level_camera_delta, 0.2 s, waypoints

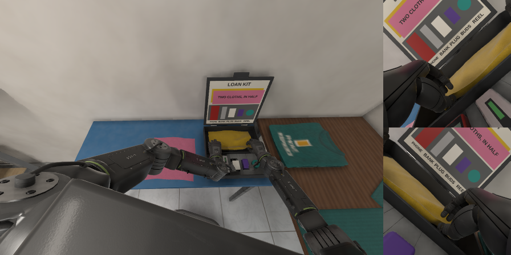R 320 715 376, -6 88 48, -11 -48 87, 11, tips 13 29 104, 18 52 105, 3 53 105, -11 52 103, -24 53 92. L 135 716 372, 3 88 48, -7 48 -88, 11, tips 13 -30 103, 18 -53 105, 3 -54 105, -10 -51 102, -23 -53 92. Base. Head 16 54. Camera 747, 0 81 58, 100 0 0

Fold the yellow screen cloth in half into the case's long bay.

R500489501500500500513t500491501i500505500m500504500r501505499l501506500 L500490500500500500514t500511501i500496500m500498500r500494500l500495500 B500500500
